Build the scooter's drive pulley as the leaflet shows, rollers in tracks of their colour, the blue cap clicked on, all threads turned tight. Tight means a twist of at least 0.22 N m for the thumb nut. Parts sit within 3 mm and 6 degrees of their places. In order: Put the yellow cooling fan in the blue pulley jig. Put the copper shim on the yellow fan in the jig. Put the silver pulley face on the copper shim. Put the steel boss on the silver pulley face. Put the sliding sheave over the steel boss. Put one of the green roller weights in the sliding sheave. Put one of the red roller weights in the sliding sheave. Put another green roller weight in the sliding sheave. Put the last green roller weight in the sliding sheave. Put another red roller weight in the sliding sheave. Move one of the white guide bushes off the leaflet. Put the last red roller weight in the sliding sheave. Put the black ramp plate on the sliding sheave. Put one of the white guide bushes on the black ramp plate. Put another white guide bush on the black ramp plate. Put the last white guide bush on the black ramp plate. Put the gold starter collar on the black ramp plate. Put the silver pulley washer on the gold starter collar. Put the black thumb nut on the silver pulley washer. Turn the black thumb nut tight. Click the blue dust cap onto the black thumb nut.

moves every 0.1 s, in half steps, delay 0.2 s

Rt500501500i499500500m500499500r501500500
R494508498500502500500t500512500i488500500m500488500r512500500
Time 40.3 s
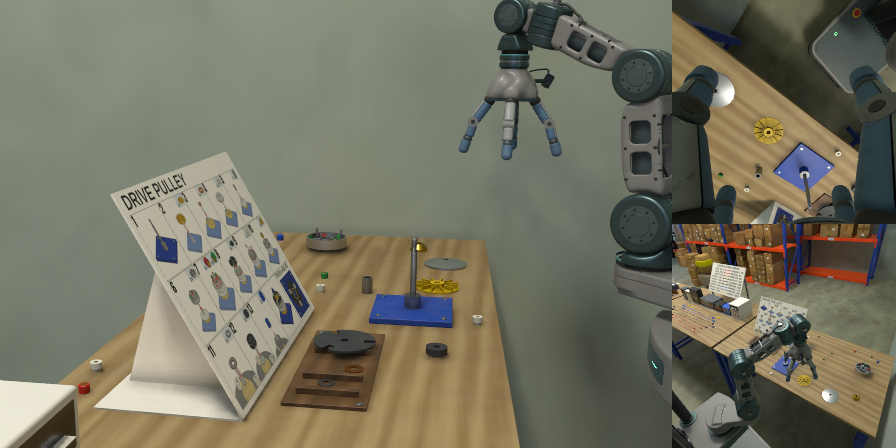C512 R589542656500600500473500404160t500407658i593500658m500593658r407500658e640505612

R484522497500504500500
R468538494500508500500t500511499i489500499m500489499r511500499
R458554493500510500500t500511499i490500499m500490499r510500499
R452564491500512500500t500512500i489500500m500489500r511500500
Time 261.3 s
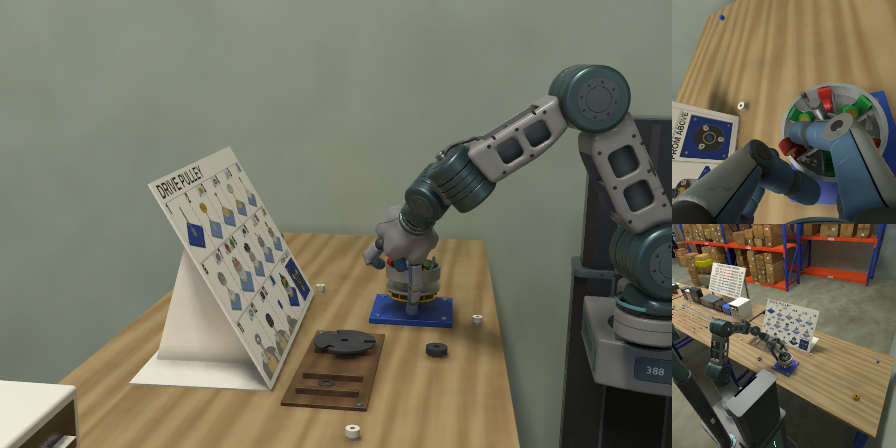C512 R526589603481562576536577447053t500529621i519500658m500600654r480500658e591512538

Ri496500500r505500500
Ri495500500r506500499
hold
Rr507500498
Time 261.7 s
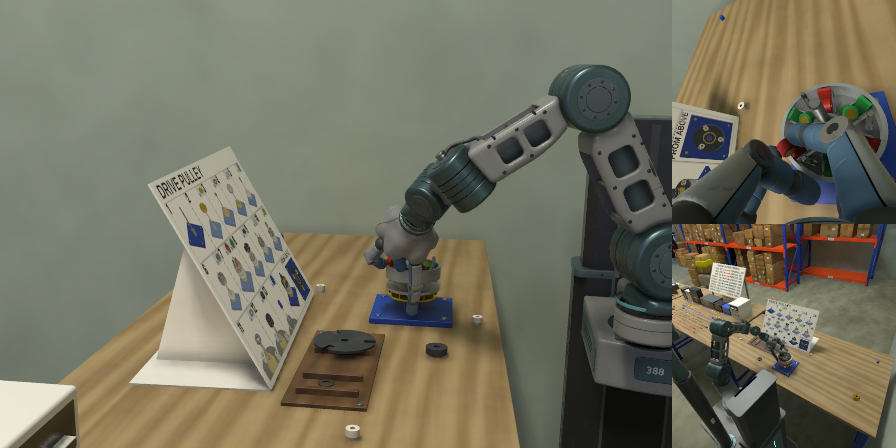C512 R526589603481562576536577447053t500529621i516500659m500600654r484500659e591512538

Ri493500498
hold
hold
hold
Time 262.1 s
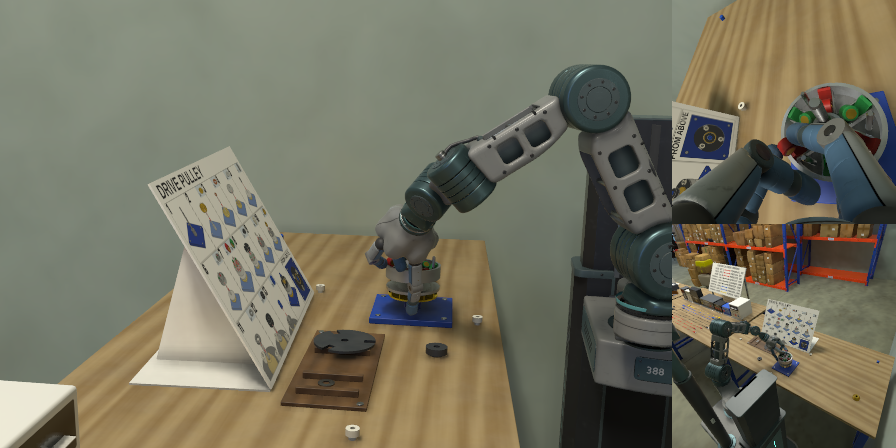C512 R526589603481562576536577447053t500529621i516500660m500600654r485500659e591512538

hold
hold
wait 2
R500500494
R501498490500502500500
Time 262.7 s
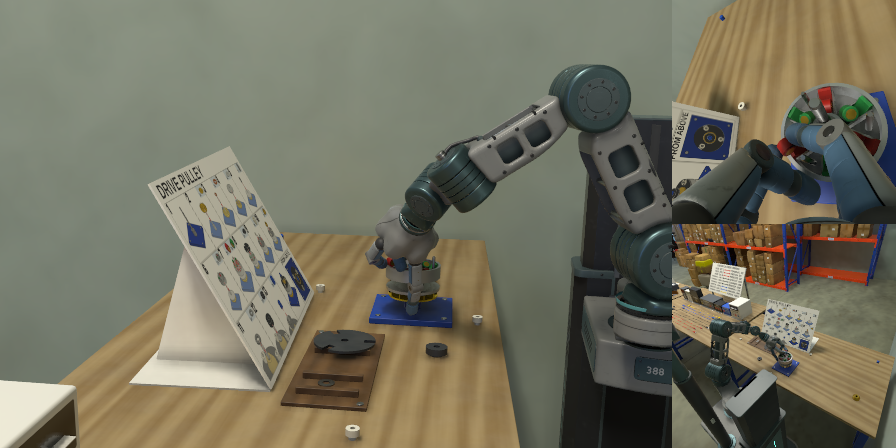C512 R526589603481562576536577447053t500529621i516500660m500600654r485500659e591512538

R501500490
hold
hold
hold
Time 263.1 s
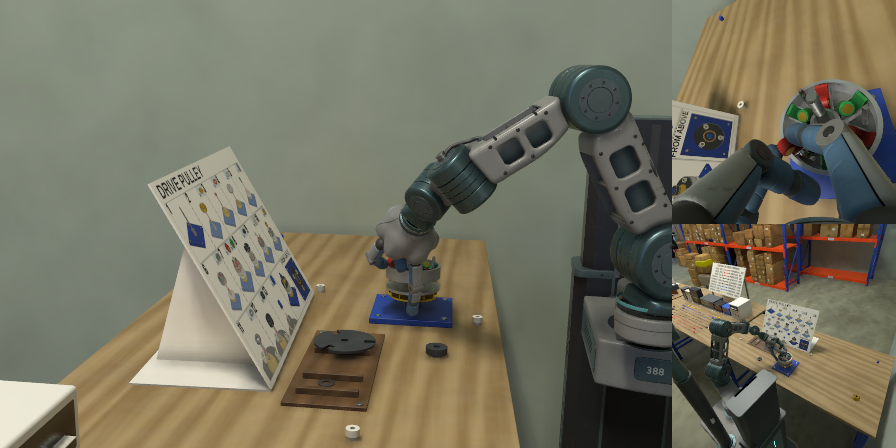C512 R526589601482562577535577447053t500529621i516500660m500600654r485500659e591512537

hold
R500502500
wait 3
Ri503500500r497500500
Ri505500500r496500500
Rr496500500
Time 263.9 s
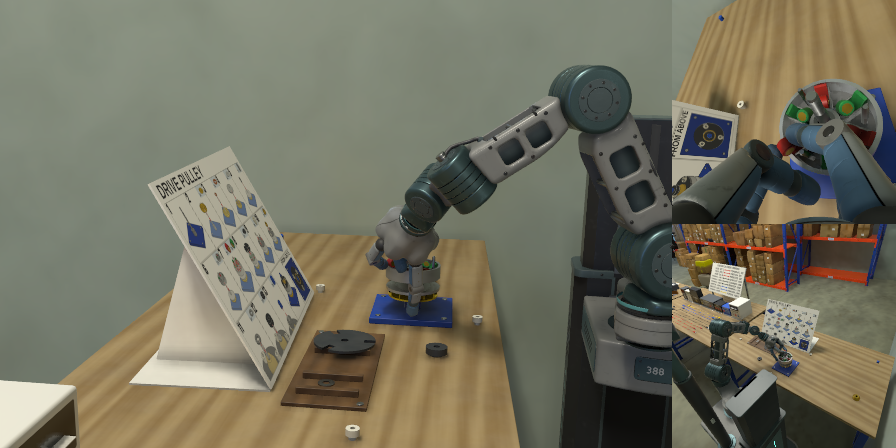C512 R526589601482561577535577447053t500529621i517500660m500600654r484500659e591512537

hold
Ri500500499r499500499
Ri500500499
Ri500500499
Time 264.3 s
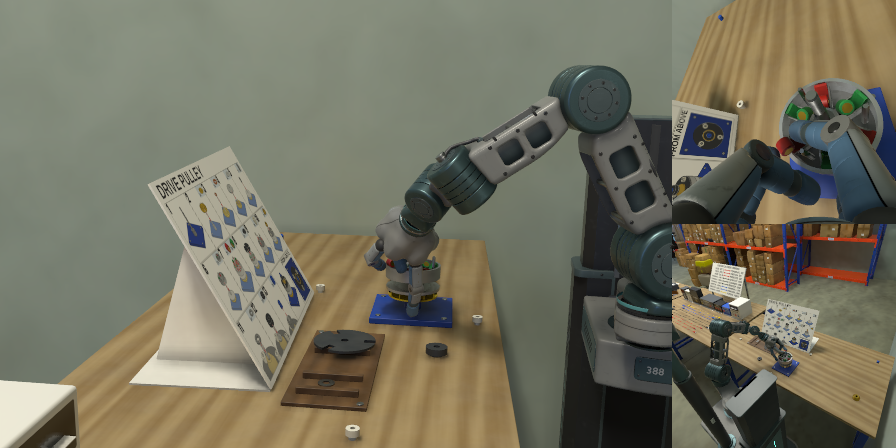C512 R526589601482562577535577447053t500529621i520500659m500600654r481500659e591512537

Ri500500499r499500499
Ri500500499
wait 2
R500496500
R500494500
R502494501
R506494502
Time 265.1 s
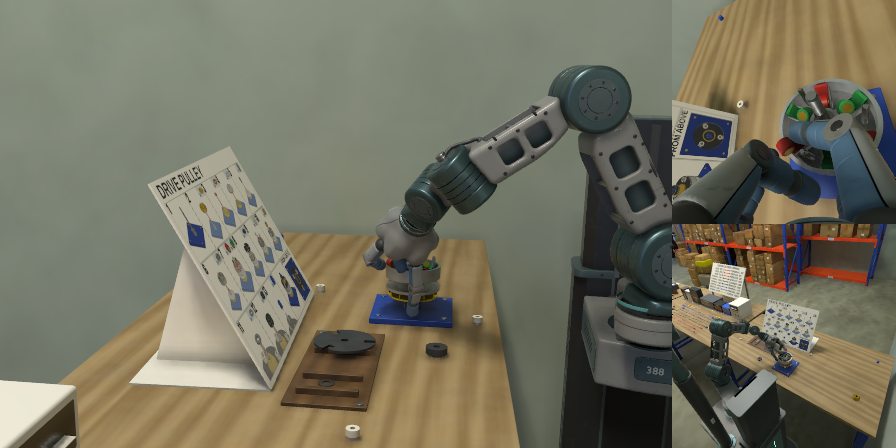C512 R526589601482562577535577447053t500529621i520500658m500600654r480500658e591512537

R508494502
R508494502
R506496502
R502494501
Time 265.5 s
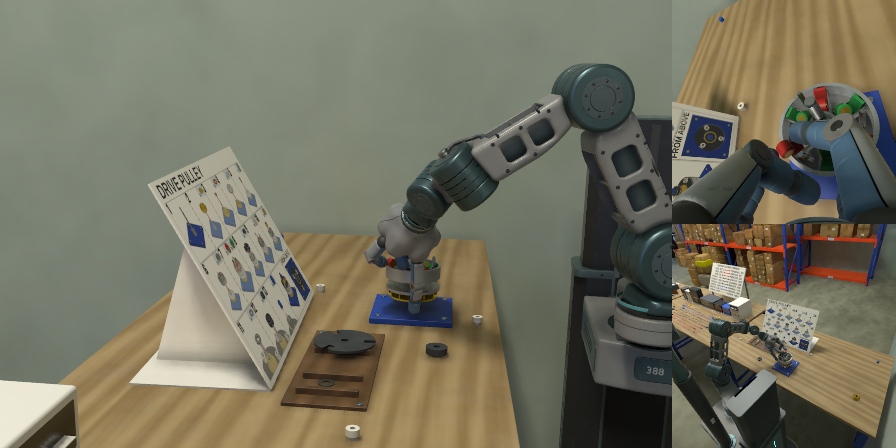C512 R527588601481562577535577447053t500529621i520500658m500600654r480500658e592511538

R498484499
R492472498
R495462494
R499458491
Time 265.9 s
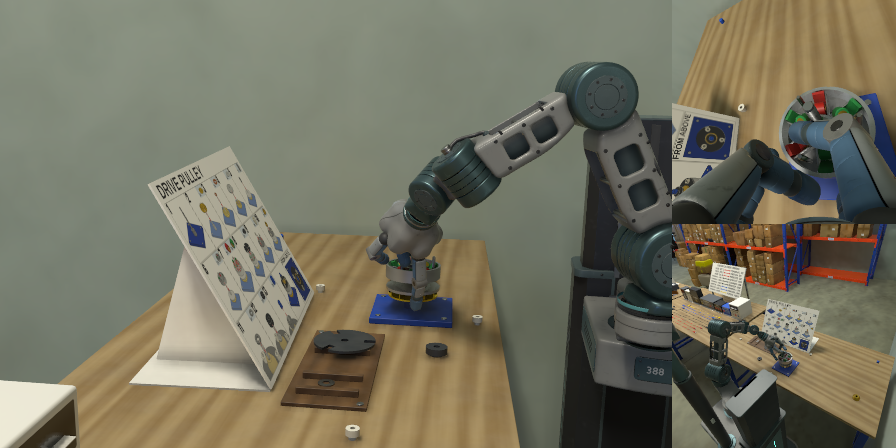C512 R527585601481562577535577447053t500529621i520500658m500600654r480500658e594510538

R500464492
R501472496
R501486498
hold
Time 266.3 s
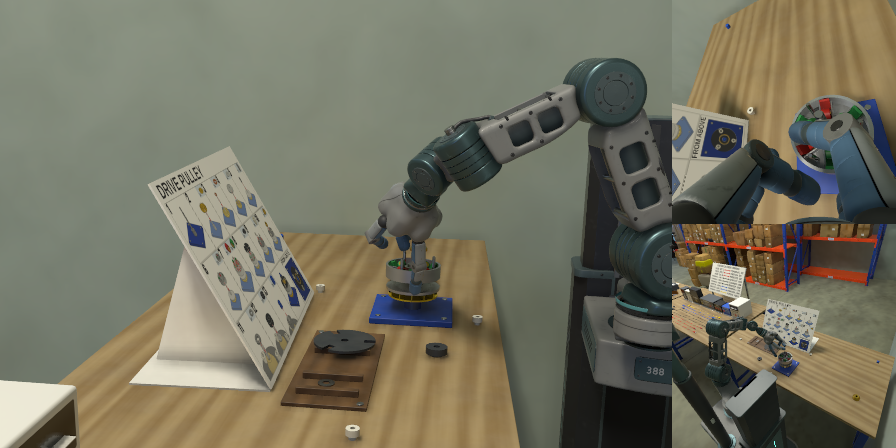C512 R527577600481562577535577447053t500529621i520500658m500600654r480500658e596509537

hold
hold
R486492504495502511500
R472486510486508525500
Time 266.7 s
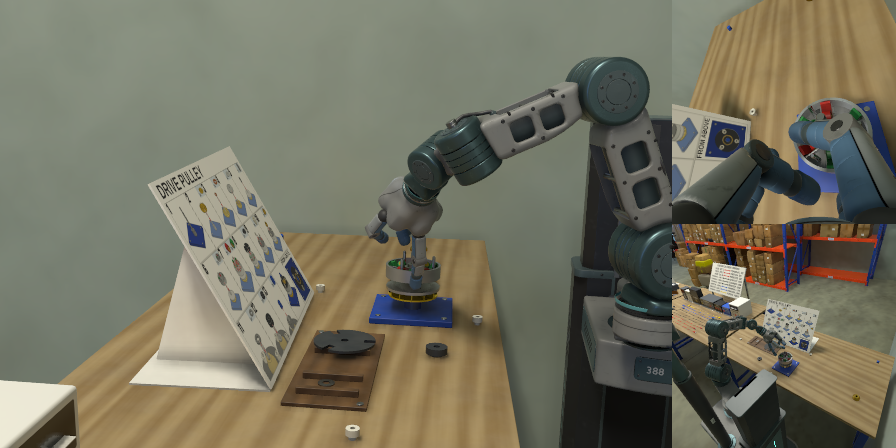C512 R527576600482562577535577447053t500529621i520500658m500600654r480500658e596509537

R459476525475514538500
R453466538471518547500
R462460555468524551500
R479460567467528553500
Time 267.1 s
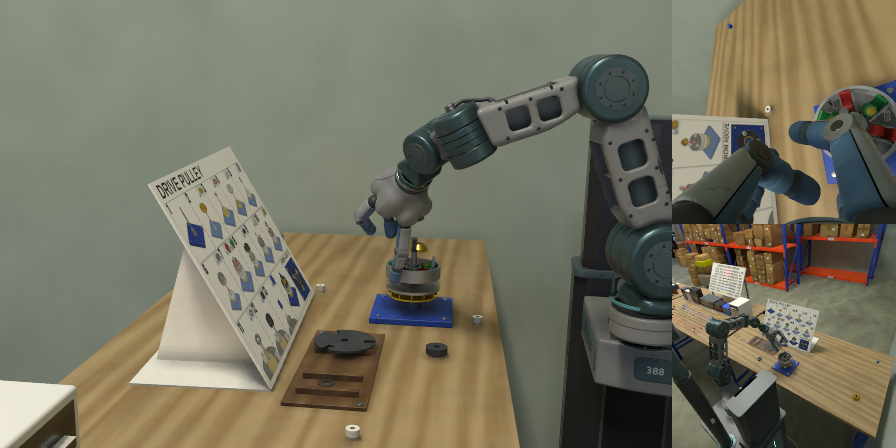C512 R519572604472566569511574434053t500529621i520500658m500600654r480500658e598508541

R498464579468532551500
R516470584466534548500
R527478588465536544500
R530486591466538542500
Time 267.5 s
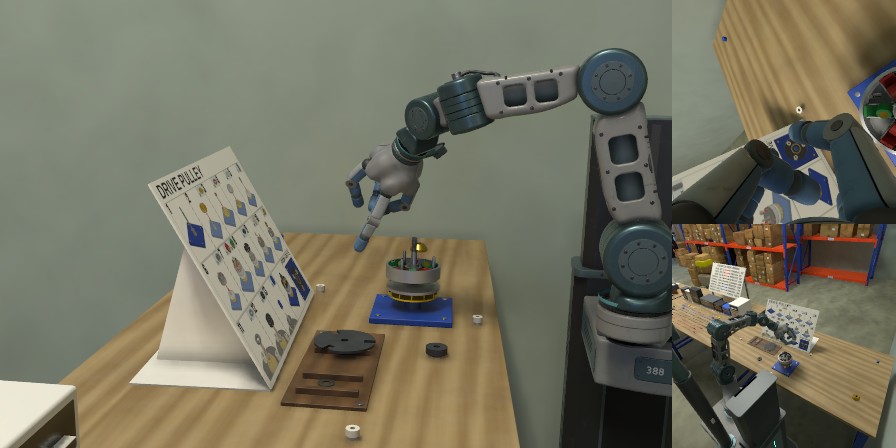C512 R517564620462570561470553421053t500529621i520500658m500600654r480500658e602505547

R527496596464540541500
R520510598461540538500
R498528596456536534500
R471546587452530533500
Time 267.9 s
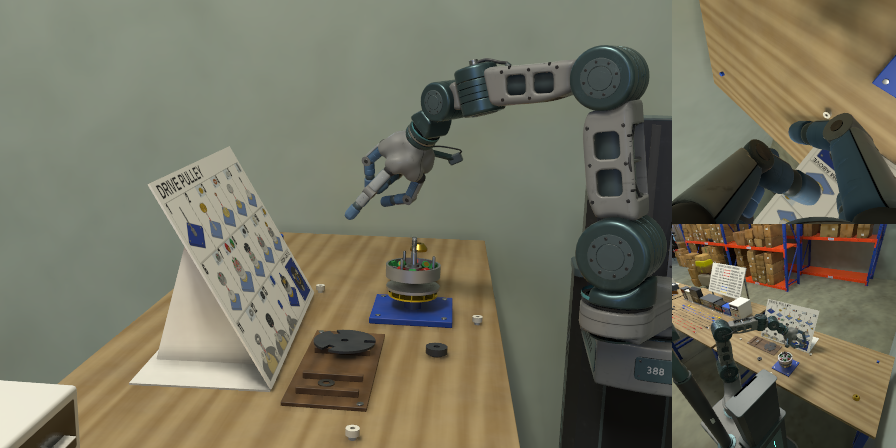C512 R522563639458573554436519425053t500529621i520500658m500600654r480500658e601505555

R441558570446524531500
R420564548442516530500
R405566529439510527500
R398566517438504525500e436554637
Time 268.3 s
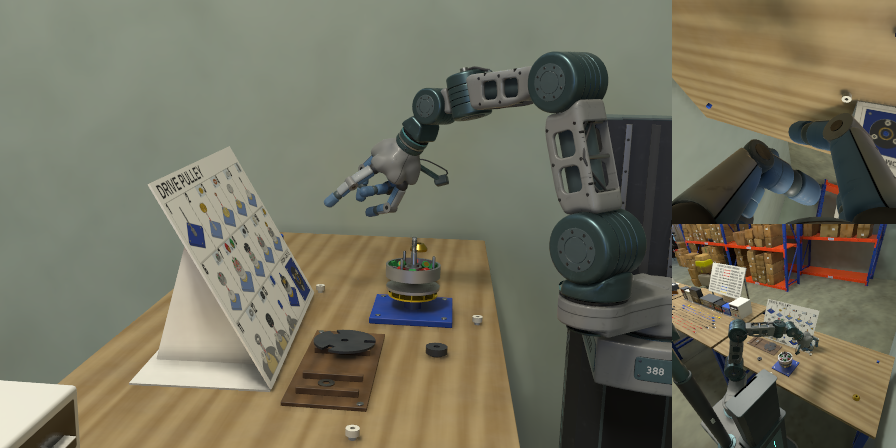C512 R512574653450579534423477440053t500529621i520500658m500600654r480500658e589509576

R395564507437500522500
R395564501437494520500
R392562498442488518500
R395558495447484515500
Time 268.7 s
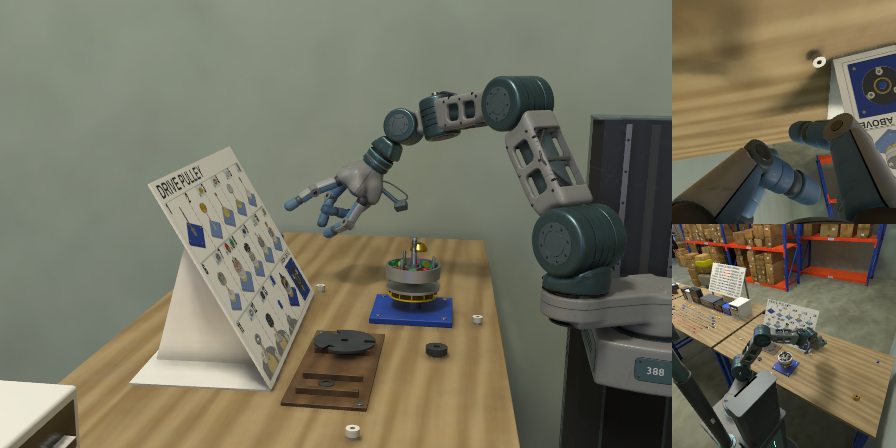C512 R490587655438579500428443460053t500529621i520500658m500600654r480500658e576521606

R417546491460484513500
R444532491476488509500
R471516491489492507500
hold
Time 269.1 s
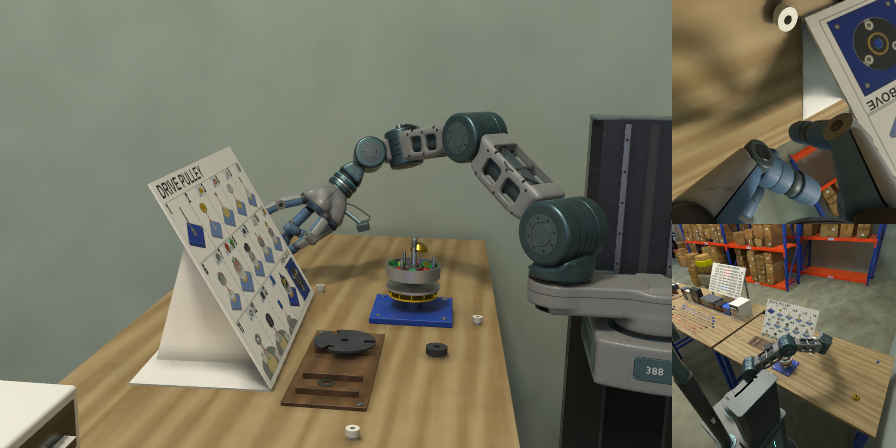C512 R473597654434570473436429472053t500529621i520500658m500600654r480500658e565538631

hold
hold
hold
R497500489
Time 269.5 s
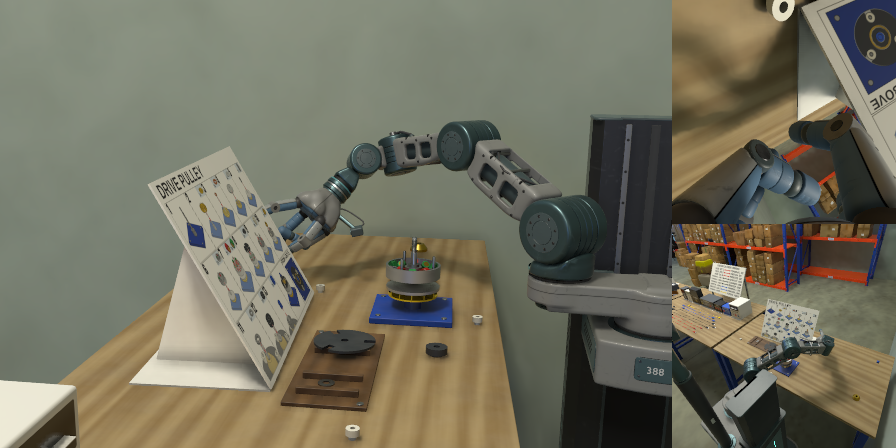C512 R472597653433568471438427472053t500529621i520500658m500600654r480500658e564539633

R497500476
R494500465
R495500463
R499500464
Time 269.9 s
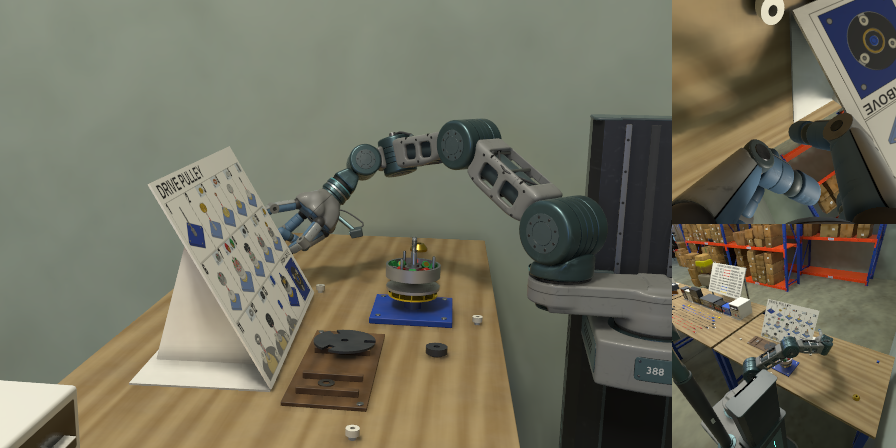C512 R471598649433568471438427472053t500529621i520500658m500600654r480500658e564538629

R501500465
R502500461
R500500458i501500500
R499500456i502500500
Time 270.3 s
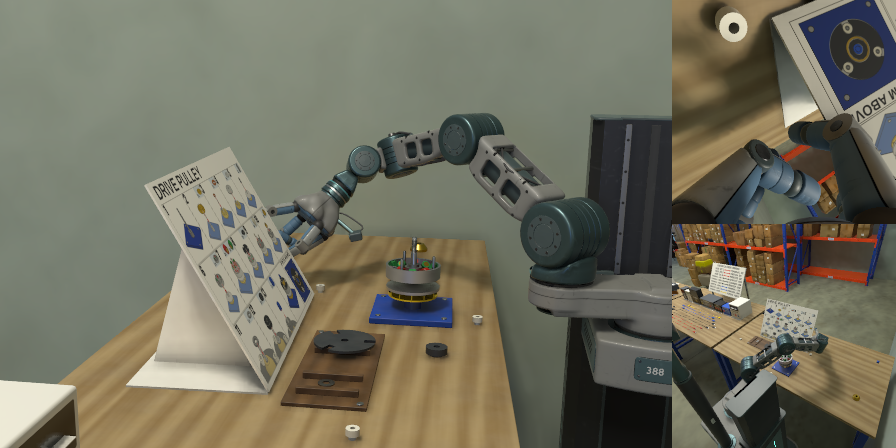C512 R471598641433568470438427472053t500529621i519500658m500600654r480500658e564535622

R501500456i503500500
R501500456i504500500
R500500458
R500500458i503500501
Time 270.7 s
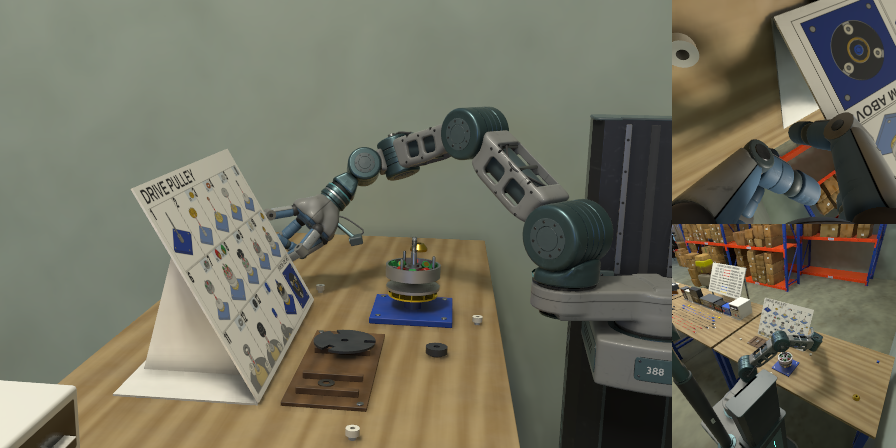C512 R471598633433568470438427472053t500529621i521500657m500600654r480500658e564531615

R500500458i501500501
R501498465i498500501
R499498475i496500500
R500500487i496500500
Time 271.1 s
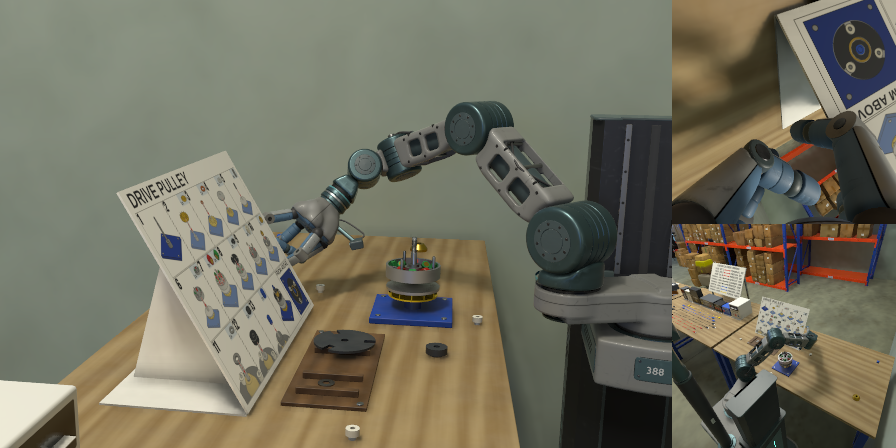C512 R471598624433568470438427472053t500529621i521500658m500600654r480500658e565528608

R501500496i497500500
R510496509i500500501
R520490523i503500501
R532480531i503500500
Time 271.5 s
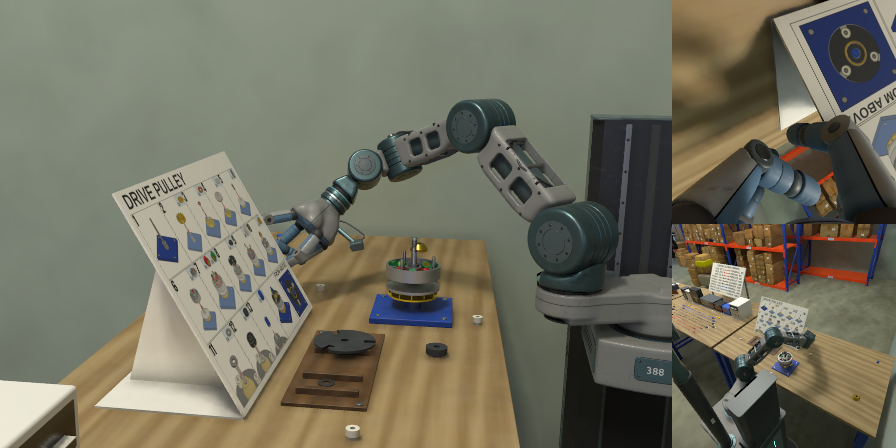C512 R471597623433568470438427472053t500529621i517500658m500600654r480500658e565528607

R537474528
R526482518
hold
R500500500
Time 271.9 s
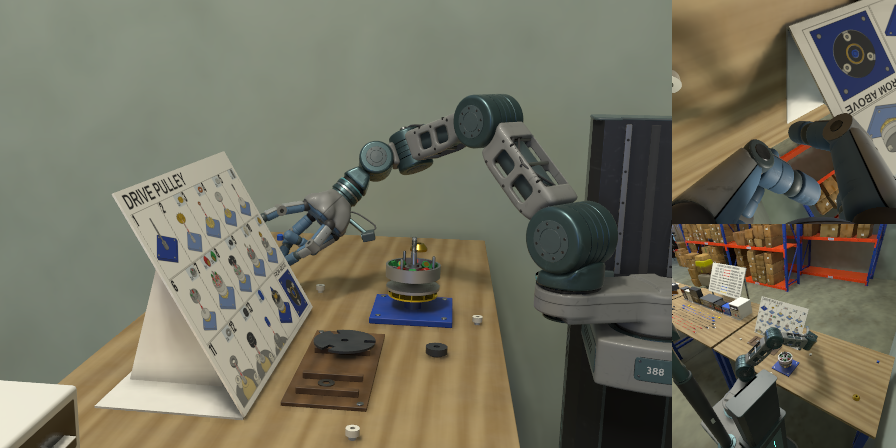C512 R478593629433568471438427472053t500529621i520500658m500600654r480500658e569525609

hold
R500498500
hold
R502498501
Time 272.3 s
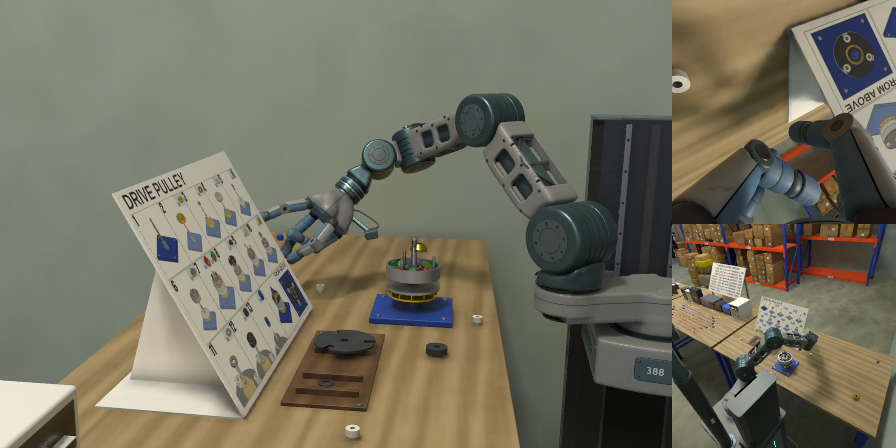C512 R478593629433568471438427472053t500529621i520500658m500600654r480500658e569525609

R517484505507506492500
R534468511514512483500
R559448512519522472500
R577438516521530465500
R587432508520534462500
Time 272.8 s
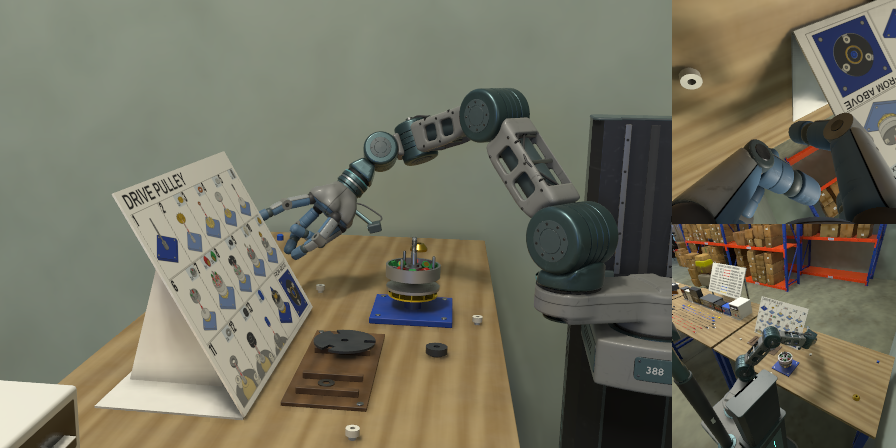C512 R483589630437575479431434472053t500529621i520500658m500600654r480500658e574519601

R592436499514536462500
R594442487509540463500
R595448477505542464500
R595456463499542464500
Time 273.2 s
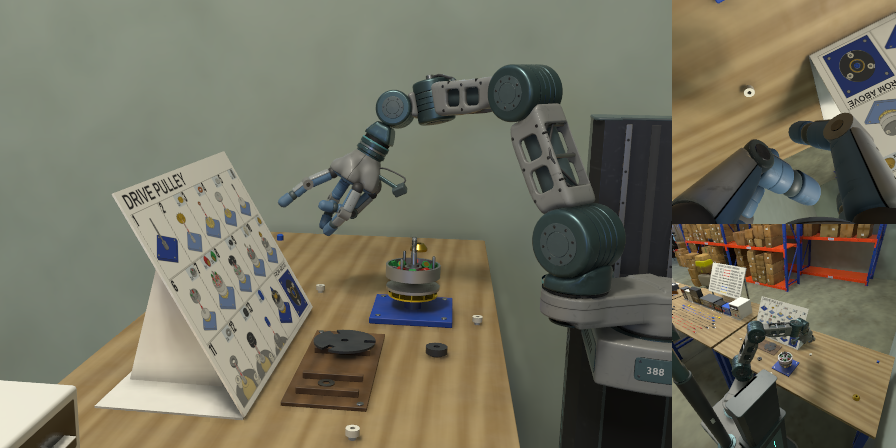C512 R501576632456590501411456485053t500529621i520500658m500600654r480500658e583510583

R595464452492542464500
R589474442486542464500
R581482435484540464500
R562492442484532470500
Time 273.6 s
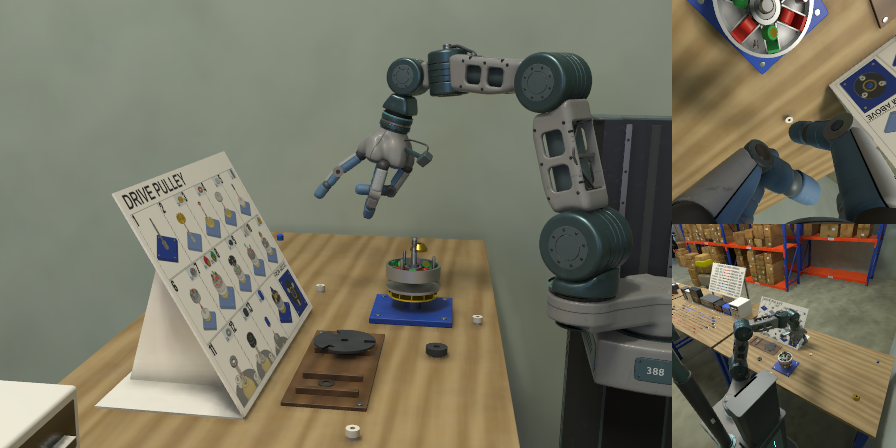C512 R521568624480598508403479514053t500529621i520500658m500600654r480500658e589507571

R541498454486524477500
R524500476492514487500
hold
hold
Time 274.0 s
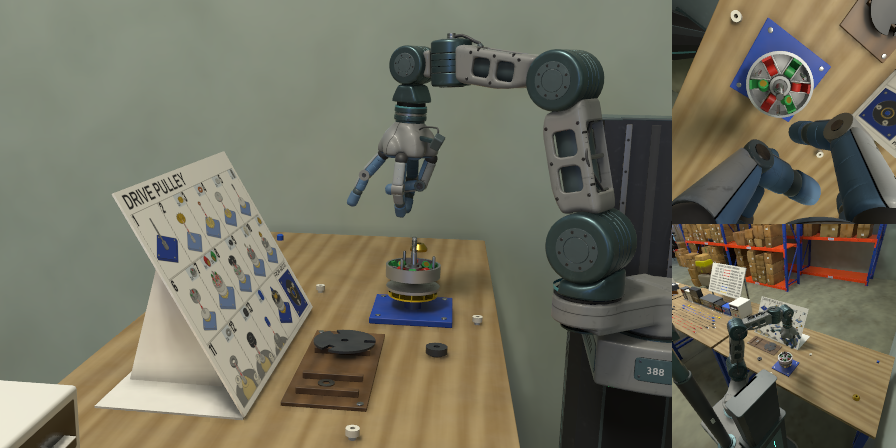C512 R533566613498600501406498535053t500529621i520500658m500600654r480500658e590506567

hold
Rt500486514i514500500m500464509r486500500
Rt500454532i523500500m500448505r477500500
Rt500420533i529500500m500467501r471500500
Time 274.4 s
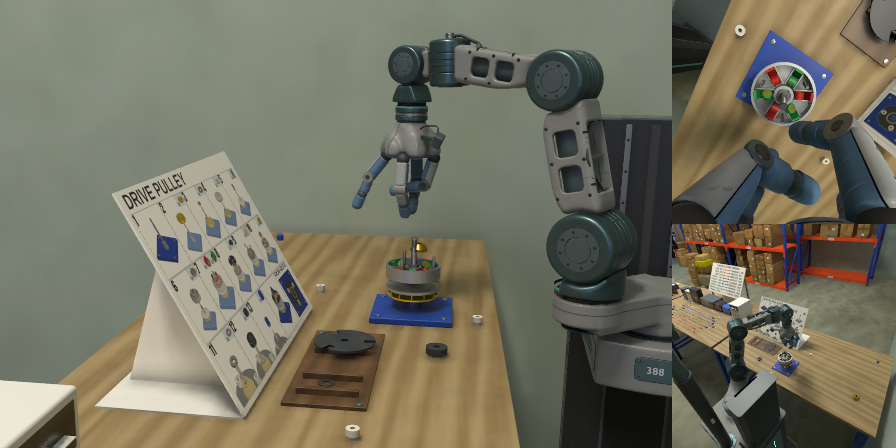C512 R534566613499600500407500536052t500528621i520500658m500599655r479500658e590506567

Rt500422521i532500501m500500496r468500501
Rt500441507i538500500m500522497r462500500
Rt500453500i544500499m500532498r456500499
Rt500472499
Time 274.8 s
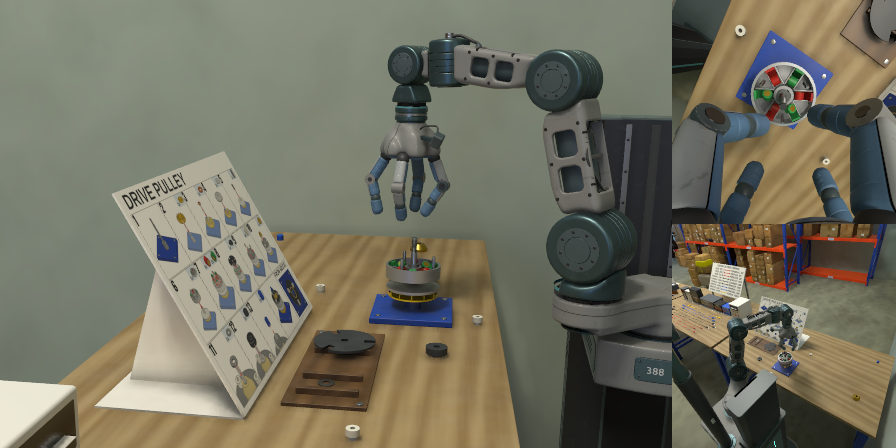C512 R534566613500600500407500536102t500445659i554500659m500565659r445500659e590506567

hold
Rt500494499
Ri503500498
Ri491500503
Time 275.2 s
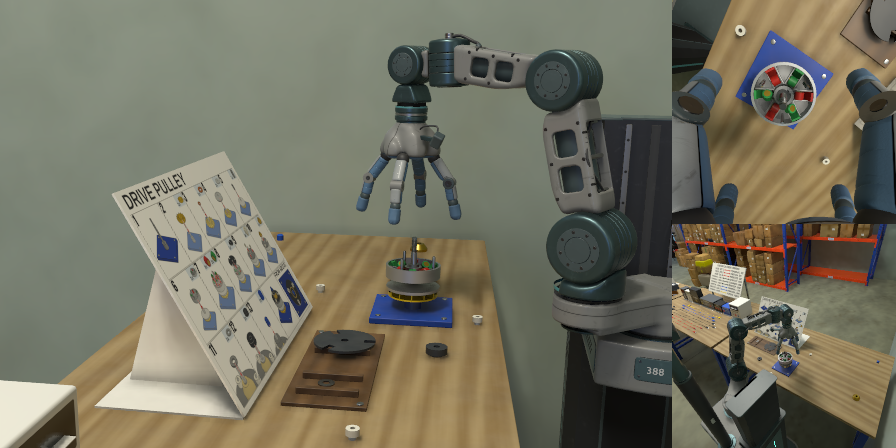C512 R534566613500600500407500536160t500409658i592500658m500593657r408500658e590506567

Ri489500504
Ri489500503
Ri489500503
Ri489500502
